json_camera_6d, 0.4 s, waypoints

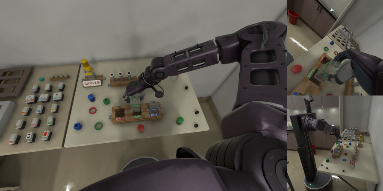R -40 20 566, 0 54 84, -100 7 -4, 38, tips 13 15 105, 20 65 105, 5 65 105, -8 36 47, -18 35 43. Base. Head -19 58. Camera 660, 0 -54 -84
{"arm": {"position": [-0.040, 0.020, 0.566], "rotation": [0.083, 0.839, -0.537, -0.997, 0.072, -0.041], "gripper": 0.038, "thumb": [0.013, 0.015, 0.105], "index": [0.020, 0.065, 0.105], "middle": [0.005, 0.065, 0.105], "ring": [-0.008, 0.036, 0.047], "little": [-0.018, 0.035, 0.043]}, "base": [0.000, 0.000, 0.000], "head": [-0.325, 1.004]}

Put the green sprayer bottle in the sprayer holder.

{"arm": {"position": [-0.039, 0.030, 0.584], "rotation": [0.120, 0.840, -0.529, -0.993, 0.103, -0.061], "gripper": 0.023, "thumb": [0.016, 0.049, 0.092], "index": [0.019, 0.046, 0.101], "middle": [0.004, 0.047, 0.099], "ring": [-0.008, 0.035, 0.047], "little": [-0.018, 0.035, 0.043]}, "base": [0.000, 0.000, 0.000], "head": [-0.323, 1.005]}
